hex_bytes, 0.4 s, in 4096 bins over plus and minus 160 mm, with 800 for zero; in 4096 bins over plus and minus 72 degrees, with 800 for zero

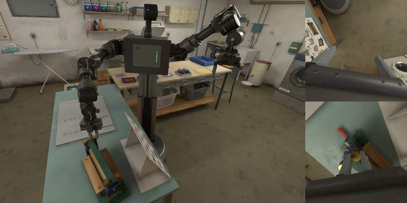R -320 660 652, 0 100 0, 99 0 11, 24. L 436 312 836, 0 100 0, 100 0 -6, 110. Base. Camera 1668, 2 52 85, 100 -5 0

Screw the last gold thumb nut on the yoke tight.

7FC8098038047FBB89A4C800800800800800800000800800800
